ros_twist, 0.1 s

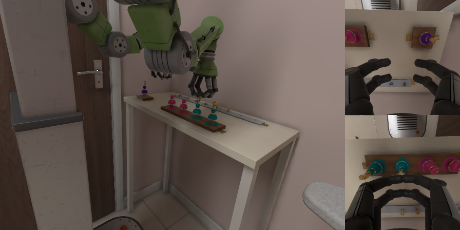R 403 -69 94, 0 0 -100, 1 100 0, 0, tips 18 -4 126, 18 6 126, -18 5 130, -18 -5 130. L 445 262 123, 0 0 -100, 1 100 0, 45, tips 18 30 131, 18 -31 131, -18 -31 131, -18 31 131. Base. Camera -159 -523 257, 63 70 -32, 76 -65 7

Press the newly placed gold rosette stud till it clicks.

right_twist: {linear: {x: 0.008, y: 0.001, z: 0.044}, angular: {x: 0.00, y: 0.00, z: 0.00}}
right_gripper: {position: 0.000}
right_thumb: {thumb_x: 0.000, thumb_y: -0.019, thumb_z: 0.018}
right_index: {index_x: 0.000, index_y: 0.011, index_z: 0.018}
right_middle: {middle_x: 0.000, middle_y: 0.015, middle_z: 0.015}
right_ring: {ring_x: 0.000, ring_y: -0.015, ring_z: 0.015}
left_twist: {linear: {x: 0.004, y: 0.000, z: -0.002}, angular: {x: 0.00, y: 0.00, z: 0.00}}
left_gripper: {position: 0.046}
left_thumb: {thumb_x: 0.000, thumb_y: 0.000, thumb_z: 0.000}
left_index: {index_x: 0.000, index_y: 0.000, index_z: 0.000}
left_middle: {middle_x: 0.000, middle_y: 0.000, middle_z: 0.000}
left_ring: {ring_x: 0.000, ring_y: 0.000, ring_z: 0.000}
cmd_vel: {linear: {x: 0.000, y: 0.000}, angular: {z: 0.00}}
